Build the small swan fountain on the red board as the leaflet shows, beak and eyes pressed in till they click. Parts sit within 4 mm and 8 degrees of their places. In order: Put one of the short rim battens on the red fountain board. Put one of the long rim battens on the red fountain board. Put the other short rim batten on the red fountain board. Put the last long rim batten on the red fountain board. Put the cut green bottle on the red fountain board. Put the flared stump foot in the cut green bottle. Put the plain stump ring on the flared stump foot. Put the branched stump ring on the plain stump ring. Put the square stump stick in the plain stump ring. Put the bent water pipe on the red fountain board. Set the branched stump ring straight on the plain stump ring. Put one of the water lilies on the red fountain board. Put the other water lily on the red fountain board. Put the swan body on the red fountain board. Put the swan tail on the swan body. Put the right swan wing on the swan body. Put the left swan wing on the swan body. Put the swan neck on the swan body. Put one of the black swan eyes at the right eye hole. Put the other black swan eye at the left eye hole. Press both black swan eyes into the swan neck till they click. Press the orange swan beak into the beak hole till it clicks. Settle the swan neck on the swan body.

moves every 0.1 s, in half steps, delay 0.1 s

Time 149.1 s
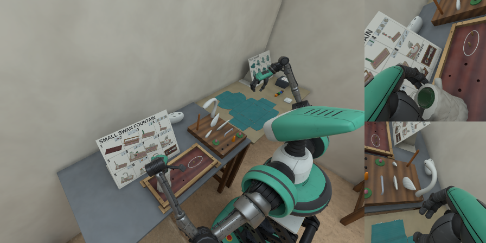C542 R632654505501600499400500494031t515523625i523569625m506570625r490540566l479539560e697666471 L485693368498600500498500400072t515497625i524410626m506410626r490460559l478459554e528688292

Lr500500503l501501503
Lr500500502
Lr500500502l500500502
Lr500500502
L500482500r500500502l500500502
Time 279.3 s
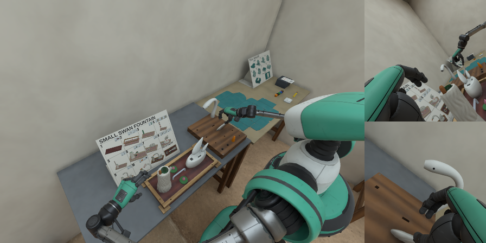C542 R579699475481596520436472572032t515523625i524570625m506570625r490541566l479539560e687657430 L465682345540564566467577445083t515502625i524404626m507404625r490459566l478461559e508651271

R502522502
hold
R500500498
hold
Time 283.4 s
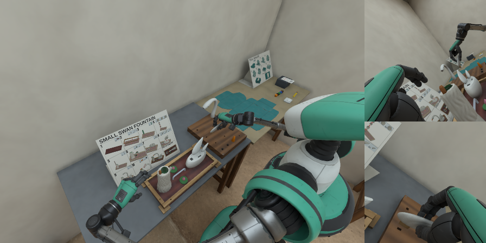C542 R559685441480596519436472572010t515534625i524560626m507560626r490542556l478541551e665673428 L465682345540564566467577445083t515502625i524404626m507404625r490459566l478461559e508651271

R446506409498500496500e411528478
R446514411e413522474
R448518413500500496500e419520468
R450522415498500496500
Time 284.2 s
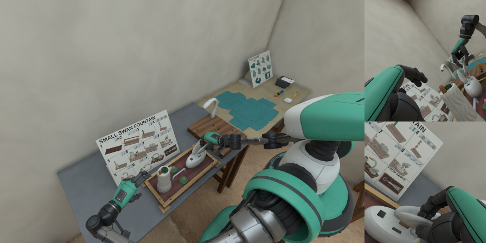C542 R539693408484597518436476573010t515534625i524560626m507560626r490542556l478541551e635684416 L465683344540564566467577445083t515502625i524404626m507404625r490459566l478461559e508651271

hold
hold
hold
Rl501499501
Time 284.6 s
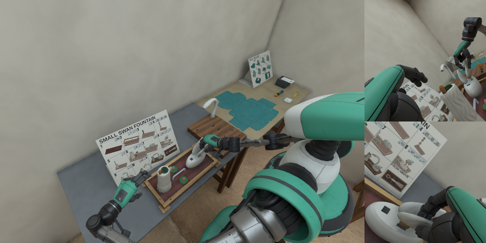C542 R539696408484597518435476572010t515534625i524560626m507560626r490542556l478541551e636684415 L465682345540564566467577445083t515502625i524404626m507404625r490459566l478461559e508651271

hold
hold
Rl501499502
R500500500
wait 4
R500502500
R502504502502500502500
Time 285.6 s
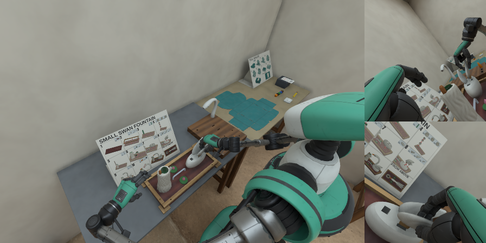C542 R539696408484597518435476572010t515534625i524560626m507560626r490542556l479539553e636684415 L465682345540564566467577445083t515502625i524404626m507404625r490459566l478461559e508651271

R502506502
R500508500
R500512498
R500514498
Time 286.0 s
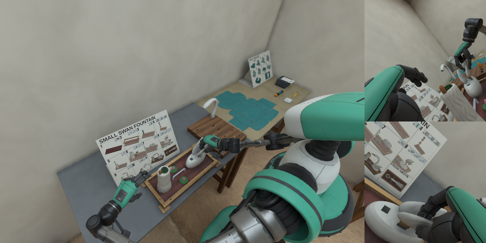C542 R539697408483597519435475572010t515534625i524560626m507560626r490542556l479539553e637685415 L465682345540564566467577445083t515502625i524404626m507404625r490459566l478461559e508651271

R502514500
R502514500
R500514500
R500514500
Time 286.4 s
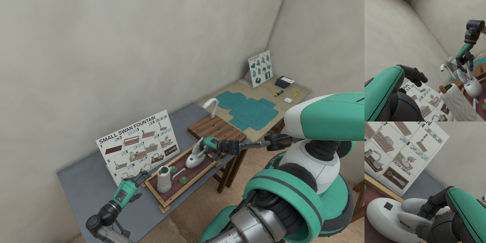C542 R539701408483597519435475572010t515534625i524560626m507560626r490542556l479539553e639685415 L465682345540564566467577445083t515502625i524404626m507404625r490459566l478461559e508651271

R500508500
R500502500
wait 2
Rt500507498i499497499m500496499
Rt499500500i500499500m500499500
Rt500499500i500501500m500501500
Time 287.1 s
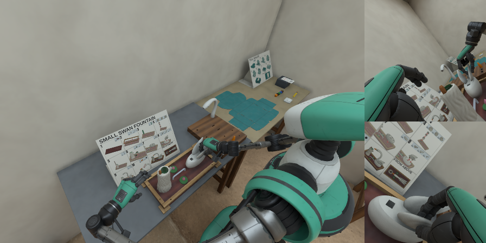C542 R539703408483597519435475572011t515534625i524560626m507560626r490542556l479539553e639686414 L465682345540564566467577445083t515502625i524404626m507404625r490459566l478461559e508651271

Rt500499500i500502500m500502500
Rt500498500i500503500m500503500
Rt500498500i500503500m500503500
Rt500492500i500508500m500507500r500500503l500500502
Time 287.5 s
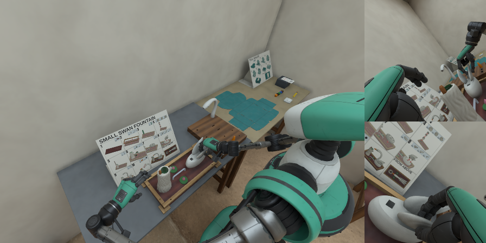C542 R539703408483597519435475572015t515532625i524562626m507562626r490542556l479539553e639686414 L465682345540564566467577445083t515502625i524404626m507404625r490459566l478461559e508651271

Rt500488499i500512499m499511499r500499504l500500503
Rm499510499r500497504l500499503
Ri500506500r500498505l500500502
Rt500497500r500500504l500500502
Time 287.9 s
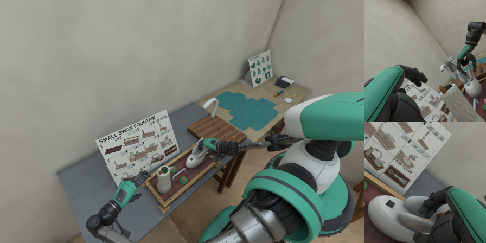C542 R539703408483597519435475572036t515522624i524573625m506572625r490541560l479539556e639686414 L465682345540564566467577445083t515502625i524404626m507404625r490459566l478461559e508651271

Rr500500504
Rl501500502
Rr500500502
Rl500500502
R500498500
R500484500r500500501e494494508
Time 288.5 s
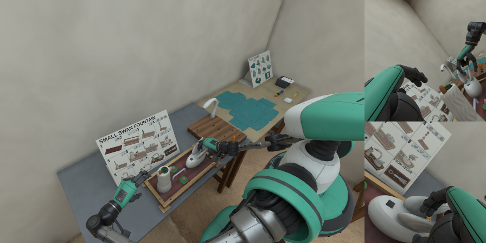C542 R539703408483597519435475572041t515519624i524575626m506575625r490540565l479539559e639686414 L465682345540564566467577445083t515502625i524404626m507404625r490459566l478461559e508651271

R500460500
R502442500
R502436500
R504436512
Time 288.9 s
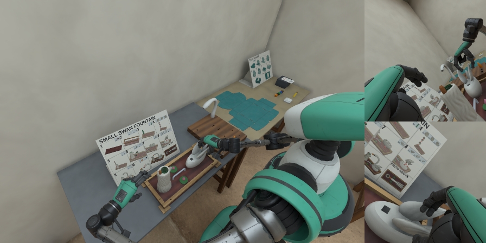C542 R539695408483597519435475572041t515519624i524575626m506575625r490540566l478539560e637684416 L465682345540564566467577445083t515502625i524404626m507404625r490459566l478461559e508651271

R507438536498500498500
R514448564496500496500e505476534
R518464588496500494500
R521474601496500494500
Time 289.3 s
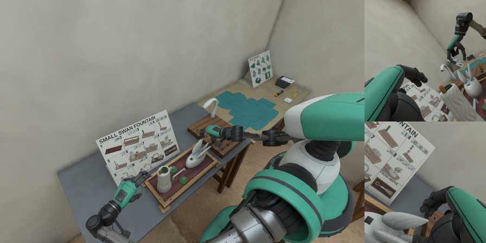C542 R541682415484597517435477572041t515519624i524575626m506575625r490540566l478539560e634680420 L465683344540564566467577445083t515502625i524404626m507404625r490459566l478461559e508651271

R523478605494500494500
R521478603494500494500
R521478601496500494500
R521476603496502496500
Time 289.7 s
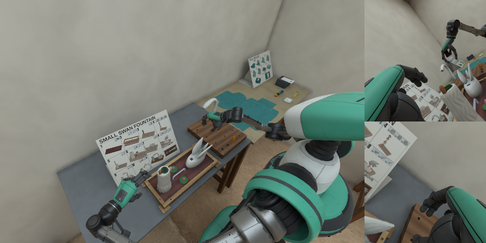C542 R546677437489599512434483573041t515519624i524575626m506575625r490540566l478539560e641676427 L465682345540564566467577445083t515502625i524404626m507404625r490459566l478461559e508651271

R521478603496502496500
R521478603496500494500
R523478603496500494500e509464528
R523476603496500494500
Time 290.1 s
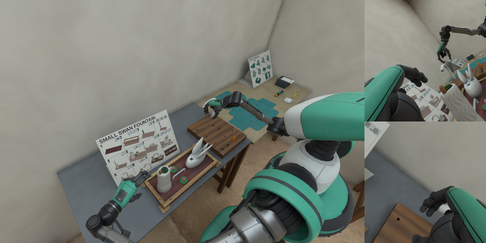C542 R550673460493599509433489574041t515519624i524575626m506575625r490540566l478539560e644670433 L465682345540564566467577445083t515502625i524404626m507404625r490459566l478461559e508651271

R523476603496500494500
R521478603496502496500
R521478603496502496500
R521478601496500496500
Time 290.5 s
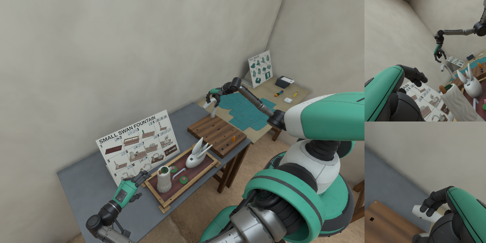C542 R555668482498600504433495574041t515519624i524575626m506575625r490540566l478539560e644662438 L465682345540564566467577445083t515502625i524404626m507404625r490459566l478461559e508651271

R521480599496500494500
R516498582
R509528546500502498500
R504538518
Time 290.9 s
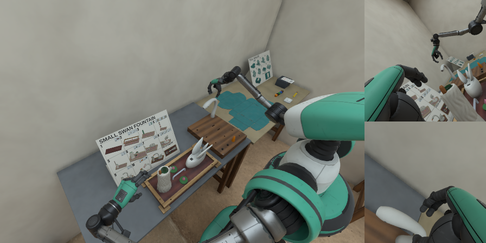C542 R560665503501600500433501574041t515519624i524575626m506575625r490540566l478539560e639653442 L465682345539564566467577445083t515502625i524404626m507404625r490459566l478461559e508651271

R502522504
hold
R500500498500500500500
hold
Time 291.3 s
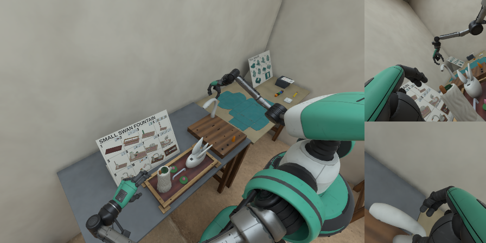C542 R561670505502600501433501575041t515519624i524575626m506575625r490540566l478539560e639654442 L465682345540564566467577445083t515502625i524404626m507404625r490459566l478461559e508651271

hold
hold
R500516498
R500532498
R500538500
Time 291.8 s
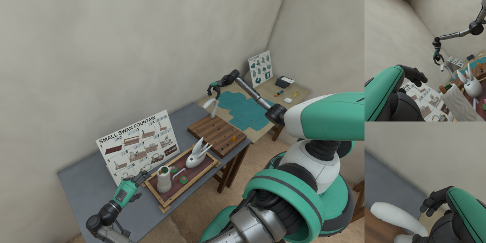C542 R560673505502600500433501575041t515519624i524575626m506575625r490540566l478539560e640655441 L465682345540564566467577445083t515502625i524404626m507404625r490459566l478461559e508651271

R500536500
R500522500
hold
hold
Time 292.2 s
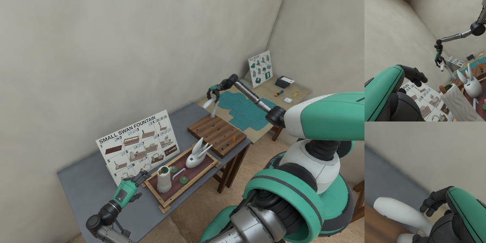C542 R560679505502600500433501575041t515519624i524575626m506575625r490540566l478539560e641658440 L465682345540564566467577445083t515502625i524404626m507404625r490459566l478461559e508651271

hold
Rt500505500i500495500m500495500
hold
Rt500505500i500494500m500495500
Rt500504500i500494500m500495500
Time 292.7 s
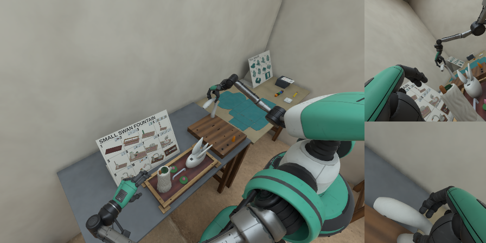C542 R560679505502600500433501575033t515523624i524570626m506571625r490540566l478539560e641658440 L465682345540564566467577445083t515502625i524404626m507404625r490459566l478461559e508651271

Rt500504500i500494500m500495500
Rt500504500i500494500m500495500
Rt500504500i500494500m500495500
Rt500502500i500499500m500495500
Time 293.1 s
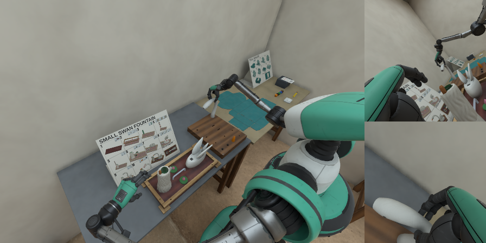C542 R560679505502600500433501575023t515526624i524565626m506565625r490540566l478539560e641658440 L465682345540564566467577445083t515502625i524404626m507404625r490459566l478461559e508651271

Rt500499500m500495500
Rt500504499i499496499m500499499l501500499
Rt501510497i499493498m500498498r500500498l501501498
Rt501516496i499492498m500496497r500500497l501500497
R500498500m500495498
R500496500i499492498r500500497l500500497
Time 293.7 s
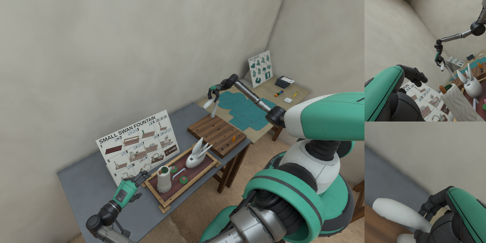C542 R560679505502600500433501575021t515527624i524563626m506563625r490540565l479539558e641658440 L465682345540564566467577445083t515502625i524404626m507404625r490459566l478461559e508651271

R500482498t501513497r500500497
R500462498l501501498
R498446498r500500497l501501498
R498444498
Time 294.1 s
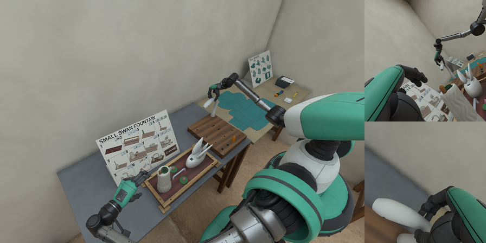C542 R560675505502600500434501575020t515528624i524563626m506563625r491540561l479539555e640656441 L465683345540564566467577445083t515502625i524404626m507404625r490459566l478461559e508651271

R494440488r499500497l500500498
R487434472
R477434451r500501498l500500498
R466438433
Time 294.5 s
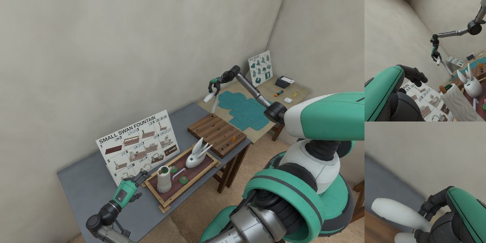C542 R559662502502600500433501575020t515528624i524563626m506563625r490540558l479540553e637652442 L465682345540564566467577445083t515502625i524404626m507404625r490459566l478461559e508651271

R460440421
R460442419r499501499l500501499e470482499
R460444419
R460444419
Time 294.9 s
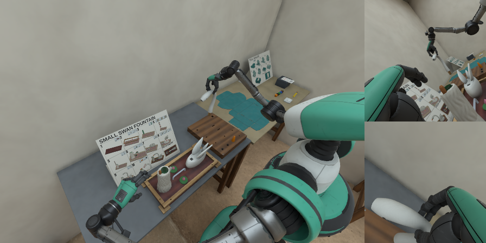C542 R550650486502600501434500575020t515528624i524563626m506563625r490541557l479540552e631649442 L465683345540564566467577445083t515502625i524404626m507404625r490459566l478461559e508651271

R460446419t502513496r500501499l500501500
R458448417
R456454413500500498500
R456464411500500496500
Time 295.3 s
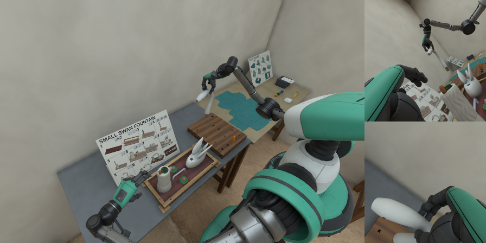C542 R541638469502600501434501575020t515528624i524563626m506563625r490542556l478542551e621644440 L465682345540564566467577445083t515502625i524404626m507404625r490459566l478461559e508651271

R454474411502498494500
R453482407502498492500e451468477
R451492405500500492500e462456483
R451502405500500490500e470448485
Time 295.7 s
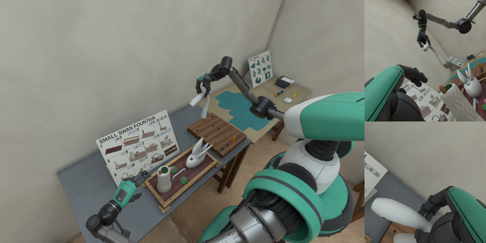C542 R531632449506600502433503574020t515528624i524563626m506563625r490542556l478542551e610638435 L465683345540564566467577445083t515502625i524404626m507404625r490459566l478461559e508651271

R453514407502498488500e467448481
R454522409502498488500e465450475
R454530411502500488500e465452469
R454532411502500488500e459450459
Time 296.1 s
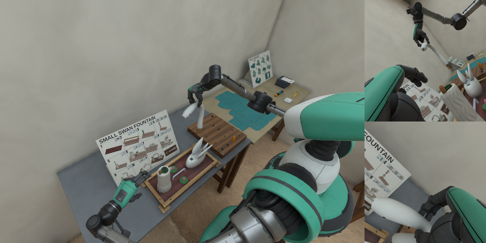C542 R521635429515599503433507574020t515528624i524563626m507563625r490542556l478542551e602627430 L465683345540564566467577445083t515502625i524404626m507404625r490459566l478461559e508651271

R456536411504500488500e455450449
R456538411504498488500e456454441
R456538413502498488500t503513497i499491497e454456429
R458540417502500486500e452464415
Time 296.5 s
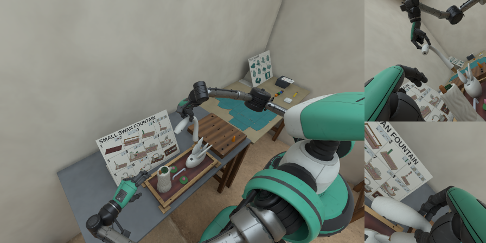C542 R511643409524597506434512574020t515528624i524563626m506563625r490542556l478542551e592616419 L465682345540564566467577445083t515502625i524404626m507404625r490459566l478461559e508651271

R466546437502500490500e466476431
R481552466e485494468
R494542490e496502494
R502520500
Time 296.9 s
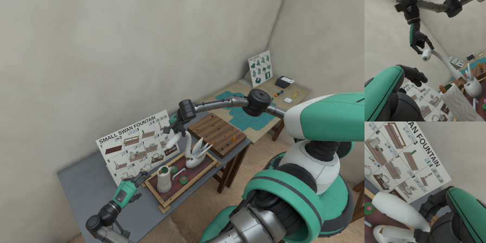C542 R504654396532595508435516574019t516528624i525562626m506561625r490542556l478542551e585611406 L465683344540564566467577445083t515502625i524404626m507404625r490459566l478461559e508651271

hold
hold
R500498498
hold
